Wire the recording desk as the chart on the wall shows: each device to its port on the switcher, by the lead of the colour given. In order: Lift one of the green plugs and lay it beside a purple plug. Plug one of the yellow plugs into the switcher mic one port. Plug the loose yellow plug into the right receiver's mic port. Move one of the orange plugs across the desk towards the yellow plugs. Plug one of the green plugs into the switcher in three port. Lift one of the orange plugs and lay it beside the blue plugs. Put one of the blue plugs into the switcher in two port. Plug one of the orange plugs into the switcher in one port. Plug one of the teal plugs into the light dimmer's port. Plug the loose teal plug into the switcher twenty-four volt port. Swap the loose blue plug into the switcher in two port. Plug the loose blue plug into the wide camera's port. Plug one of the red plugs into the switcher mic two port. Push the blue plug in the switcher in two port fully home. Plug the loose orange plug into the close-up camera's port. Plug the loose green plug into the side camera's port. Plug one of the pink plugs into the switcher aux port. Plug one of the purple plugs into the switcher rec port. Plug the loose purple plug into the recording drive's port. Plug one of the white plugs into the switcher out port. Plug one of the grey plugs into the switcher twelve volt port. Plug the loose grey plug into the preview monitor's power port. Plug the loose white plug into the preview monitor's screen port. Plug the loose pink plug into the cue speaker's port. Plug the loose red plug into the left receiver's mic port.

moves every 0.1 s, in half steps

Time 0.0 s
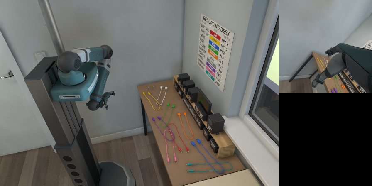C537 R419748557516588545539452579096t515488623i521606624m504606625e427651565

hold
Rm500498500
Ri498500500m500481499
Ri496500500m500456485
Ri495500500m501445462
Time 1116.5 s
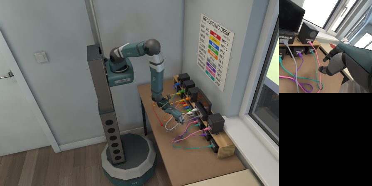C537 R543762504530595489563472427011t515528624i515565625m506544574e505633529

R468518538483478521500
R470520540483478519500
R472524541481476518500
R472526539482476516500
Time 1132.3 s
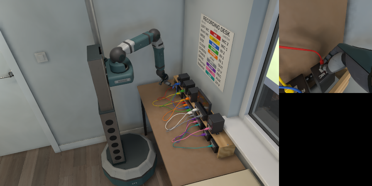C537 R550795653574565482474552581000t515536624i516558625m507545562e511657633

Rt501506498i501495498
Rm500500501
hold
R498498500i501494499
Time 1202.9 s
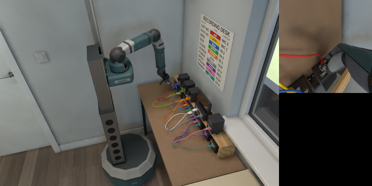C537 R551795653570568478481547586000t517536624i516558625m507545564e512657632

hold
hold
hold
R512498501497494495500t501518494i503482493
R516498500494486492500t501520493i504481492
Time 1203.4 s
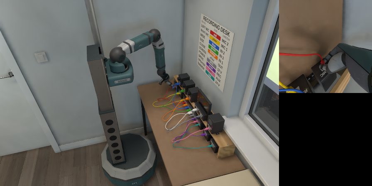C537 R552795653571567479479548585000t517536624i516557625m507545563e512657632

R516498502493490494500
R514498501499496498500i502480492
hold
hold
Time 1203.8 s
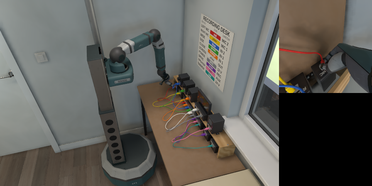C537 R552795653573566480477551583000t518538624i516559626m507545563e512657632

hold
R516498504499496496500t499520492i505476489
R519496505495492495500t499521491i505474488
R519496505497492495500t499522491
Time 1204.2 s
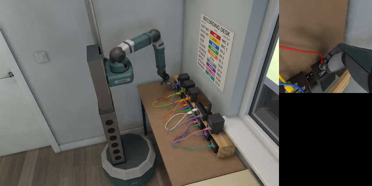C537 R553795653574564481475553581000t519538624i516558625m507545563e512657632

Rt500523490
hold
hold
hold
R507498504504506501500t499520492i504478491
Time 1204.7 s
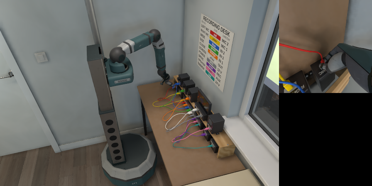C537 R553795653575564482474553581000t519538624i516558625m507545563e512657632

R501498502508510502500t498517493i503480492
R498500501507510504500t498516494i503482493
R494502501505510503500t499514495i503483494
Ri503484494
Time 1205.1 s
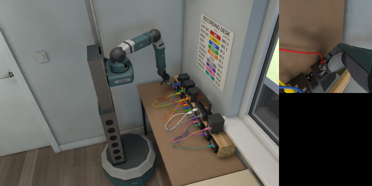C537 R553795653572567479479549585000t517537624i516558625m507545563e512657632

R496500499502502500500t500514495i503485494
Ri502486495
Rt501513495
Ri502487495
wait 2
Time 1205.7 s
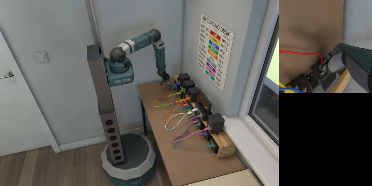C537 R553795653572567479480548585000t517536624i516558625m507545563e512657632

Rt500507498i501494498
Rt500501500i500500501
Rt500498500i500502500
R496500499t500496500i499504500
hold
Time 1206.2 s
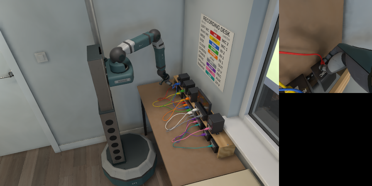C537 R552795653571567479480548585005t517533624i515561626m507545563e512657632

hold
Rt499499500i500501500m500501503
Rt499499500m500499506
R496492501m500497506
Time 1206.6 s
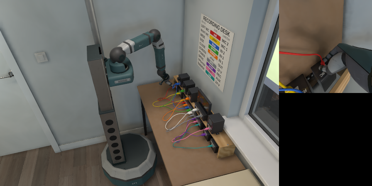C537 R552795653571567479480548585008t516532624i515563626m507545567e512657632

R489480502t499499500m500499506
R484464500500498500500m499501504
R478452497m499501504
R481458495500498500500
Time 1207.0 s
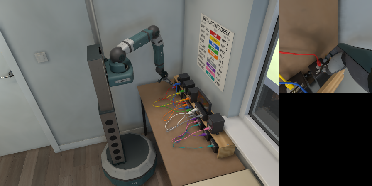C537 R548787653572567481478548585008t515531624i515563626m506544572e510650633

R490478498m500500502
Rm500500501
hold
Rm500499501
hold
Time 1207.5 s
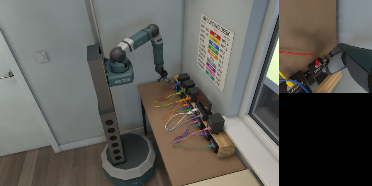C537 R548786653572567481478548585007t515531624i515563626m506543574e509647633

hold
hold
R477492494500498500500
R452480486t500494500i500505499
R435458480505502503500t500493500i500506499
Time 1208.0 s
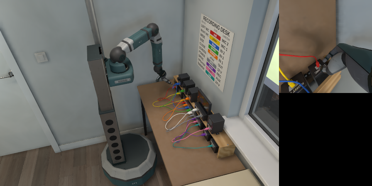C537 R543784652572567482477548585009t515530624i515564626m506543574e508645633

R430440475509510506500
R434430468512518509500
R442430459514524510500
R461442447514528510500
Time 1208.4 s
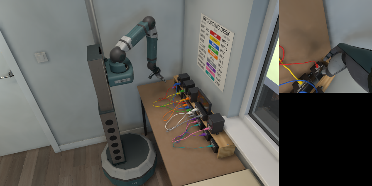C537 R529771646566573480484539591017t515524624i515569625m506543574e502631632

R482456438512532509500
R499472434510534509500
R512484433511536507500
R519490430509536504500
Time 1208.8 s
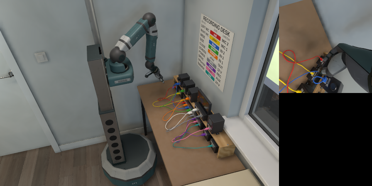C537 R526764632555578472505531595017t515524624i515569625m506543574e504624624

R519490429509536504500
R520492427509538504500
R520492427509538504500
R521492431509538504500
